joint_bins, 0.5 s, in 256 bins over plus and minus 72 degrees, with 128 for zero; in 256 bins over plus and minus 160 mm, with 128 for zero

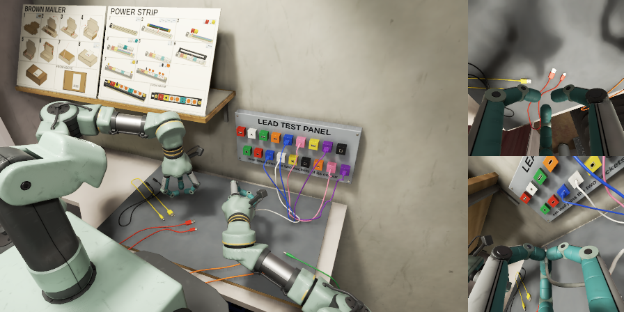R joints 55 20 -78 118 5 -69 -104, 551 93 165, 82 56 -13, 2 -25 -97, 3, tips 0 -9 132, 8 5 132, -8 5 132. L joints 109 49 -112 108 -109 94 -46, 475 261 139, 1 -1 -100, 27 -96 1, 19, tips 0 17 132, 15 -9 132, -15 -9 132. Torso joints 325. Base. Camera -53 -350 799, 66 50 -56, 57 -82 -6

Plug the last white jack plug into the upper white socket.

128 96 144 99 116 106 144 6 128 131 125 125 126 124 131 126 124 130 134 126 130 127 129 124 33 128 128 128 128 128 128 128 128 128 128 128 128 128
